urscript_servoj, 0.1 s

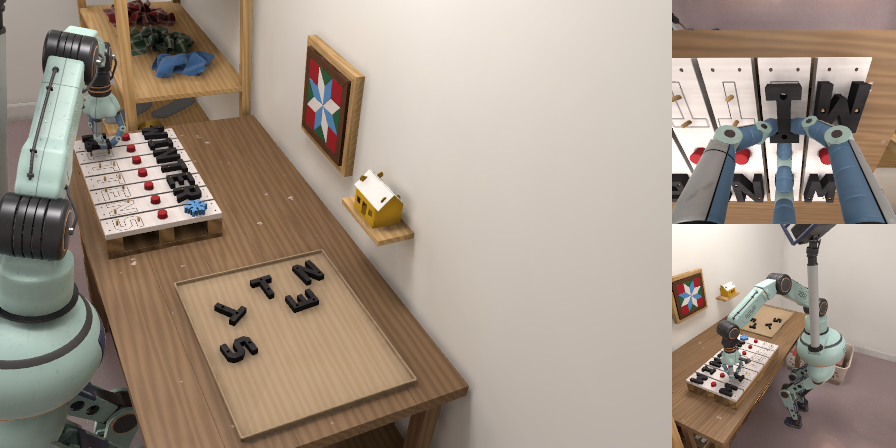R joints -70 47 68 -10 62 15, 202 590 115, 0 0 -100, 51 86 0, 16, tips 0 -15 146, 13 8 146, -15 9 146. Torso joints 246. Base. Camera -56 -1130 1077, 42 70 -58, 89 -45 9
servoj([-1.2136, 0.8251, 1.1834, -0.1675, 1.0859, 0.2566])
rq_move(226)
set_thumb([0.000, -0.015, 0.146])
set_index([0.013, 0.008, 0.146])
set_middle([-0.015, 0.009, 0.146])
set_torso([0.246])
set_base([0.000, 0.000, 0.0000])

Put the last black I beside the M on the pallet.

servoj([-1.2106, 0.8259, 1.1873, -0.1676, 1.0760, 0.2543])
rq_move(254)
set_thumb([-0.001, -0.010, 0.144])
set_index([0.006, 0.004, 0.142])
set_middle([-0.006, 0.005, 0.143])
set_base([0.000, 0.000, -0.0001])
